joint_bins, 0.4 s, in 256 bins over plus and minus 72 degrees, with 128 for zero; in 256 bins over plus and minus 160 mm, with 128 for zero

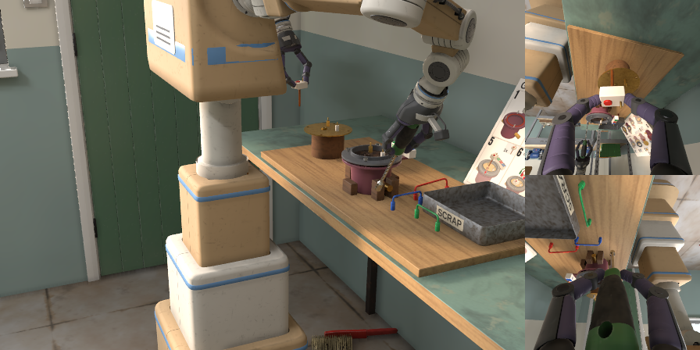R joints 107 80 -126 116 -51 21 -53, 282 -330 191, 0 54 -84, -100 1 1, 20, tips 0 -19 146, 0 18 146. L joints 84 71 -91 123 -59 6 -23, 331 268 219, 13 -46 -88, 97 26 0, 31, tips 0 24 146, 0 -23 146. Torso joints 626. Base. Camera -451 -1400 591, 35 87 -34, 93 -37 -1

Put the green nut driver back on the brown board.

105 123 134 120 140 124 122 10 128 128 128 128 128 128 128 128 128 128 128 128 128 32 128 128 128 128 128 128 128 128 128 128
